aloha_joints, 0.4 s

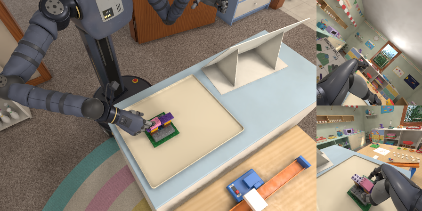R joints 54 66 -62 102 92 -35 32, 563 -224 924, -4 64 -76, 100 8 2, 30, tips 15 16 124, 15 77 125, 6 44 74, -10 40 66, -21 39 60. L joints 9 25 16 141 49 -54 79, 485 212 1166, 52 -86 -1, -84 -51 -18, 96, tips 15 12 123, 21 -106 124, 4 -106 125, -13 -107 122, -28 -104 102. Torso joints 664. Camera 906 -481 1662, -40 38 -84, 72 70 -3
[0.156, 0.441, 0.286, 2.461, 0.850, -0.943, 1.387, 1.00, 0.015, 0.012, 0.123, 0.021, -0.106, 0.124, 0.004, -0.106, 0.125, -0.013, -0.107, 0.122, -0.028, -0.104, 0.102, 0.939, 1.154, -1.089, 1.773, 1.613, -0.619, 0.559, 0.31, 0.015, 0.016, 0.124, 0.015, 0.077, 0.125, 0.006, 0.044, 0.074, -0.010, 0.040, 0.066, -0.021, 0.039, 0.060, 0.664]

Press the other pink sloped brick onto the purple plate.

[0.156, 0.440, 0.285, 2.460, 0.850, -0.942, 1.386, 1.00, 0.015, 0.012, 0.123, 0.021, -0.106, 0.124, 0.004, -0.106, 0.125, -0.013, -0.107, 0.122, -0.028, -0.104, 0.102, 0.915, 1.105, -0.994, 1.630, 1.952, -0.846, 0.000, 0.31, 0.015, 0.016, 0.124, 0.015, 0.078, 0.125, 0.006, 0.044, 0.074, -0.010, 0.040, 0.066, -0.021, 0.039, 0.059, 0.664]
